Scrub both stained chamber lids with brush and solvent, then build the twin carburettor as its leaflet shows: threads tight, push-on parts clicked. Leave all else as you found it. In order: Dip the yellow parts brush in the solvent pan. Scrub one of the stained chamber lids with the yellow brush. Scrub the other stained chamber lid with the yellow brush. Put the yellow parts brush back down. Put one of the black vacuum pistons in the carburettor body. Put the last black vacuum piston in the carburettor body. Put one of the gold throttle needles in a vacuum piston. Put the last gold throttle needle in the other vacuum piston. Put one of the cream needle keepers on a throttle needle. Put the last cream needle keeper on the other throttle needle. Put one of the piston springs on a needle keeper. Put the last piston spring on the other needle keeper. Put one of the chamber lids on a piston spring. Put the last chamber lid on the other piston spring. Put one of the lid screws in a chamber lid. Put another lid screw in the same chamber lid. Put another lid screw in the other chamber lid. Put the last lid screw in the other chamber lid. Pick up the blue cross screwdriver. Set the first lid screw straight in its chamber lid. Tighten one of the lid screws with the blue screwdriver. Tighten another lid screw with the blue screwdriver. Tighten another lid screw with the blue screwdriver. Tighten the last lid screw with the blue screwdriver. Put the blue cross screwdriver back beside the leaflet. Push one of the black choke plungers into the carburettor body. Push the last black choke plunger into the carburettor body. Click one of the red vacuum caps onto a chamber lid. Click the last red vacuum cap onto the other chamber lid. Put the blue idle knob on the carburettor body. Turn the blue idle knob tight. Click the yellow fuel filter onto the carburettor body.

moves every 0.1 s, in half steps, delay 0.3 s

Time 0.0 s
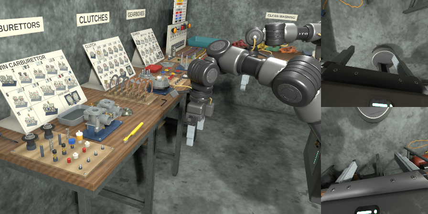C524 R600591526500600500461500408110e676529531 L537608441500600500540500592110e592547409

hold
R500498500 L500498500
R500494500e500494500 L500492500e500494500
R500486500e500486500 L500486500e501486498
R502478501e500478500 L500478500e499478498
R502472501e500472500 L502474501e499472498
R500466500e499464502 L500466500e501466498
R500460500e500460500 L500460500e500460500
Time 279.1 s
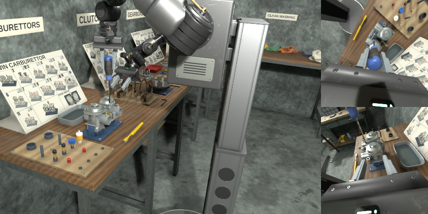C524 R457607543467542416407500537048e521551644 L454576512501600496403500476032e446473461

L503500503500384500500
L503500503500384500500e486518490
L501500502498384499500
L501500504500384500500
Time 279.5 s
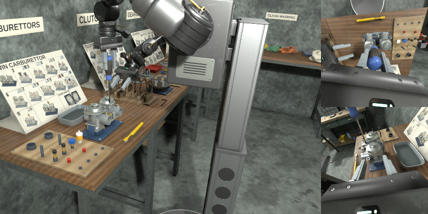C524 R457607543467542416407500537048e521551644 L455575512504600499455501411032e442478458

L499500504500384500500e490518493
L499498504500384500500
L499500502500382500500
L499500502500392500500e492514498
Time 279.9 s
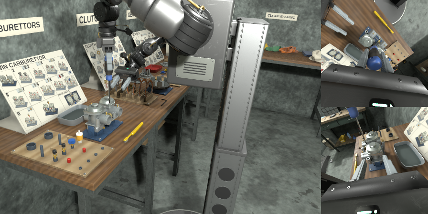C524 R457607543467542416407500537048e521551644 L455576513504600502537500407032e440481456

L498504501500430500500
L500506500501480498500
L502506499500544500500
L502504499500592500500e507488504
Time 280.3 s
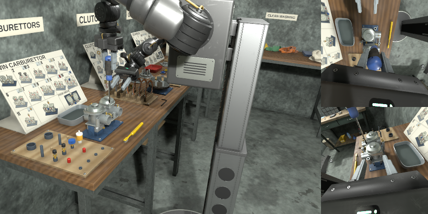C524 R457607543467542416407500537048e521551644 L454576514501600504592500462032e438484455

L503504497500616500500
L503506497500622500500
L504506495500620500500e511486512
L501508496500620500500
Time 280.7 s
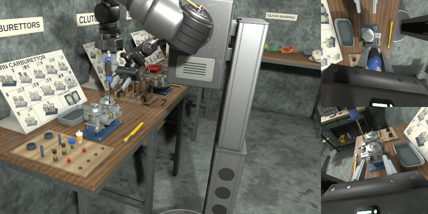C524 R457607543467542416407500537048e521551644 L455577513503600503571500429032e439483456

L499508496501622498500
L497508495501622498500e514482515
L497506495500622500500
L499506496500620500500
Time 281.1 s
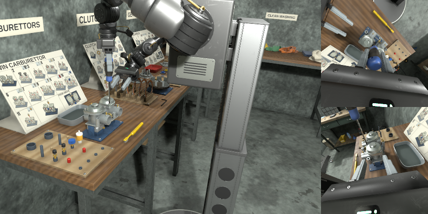C524 R458607543467542416407500537048e521551644 L455577513504600500491500400032e441480458

L499506498500622500500
L496506499500620500500e519482514
L496506499501620498500
L496506501501622498500
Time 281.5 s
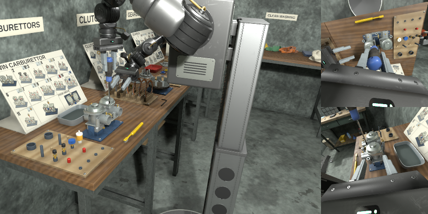C524 R458607543467542416407500537048e521551644 L455577512502600497417500444032e445475461

L496506501500622500500e517484513
L498506501500622500500
L497506503500620500500
L497506503500620500500e514486508
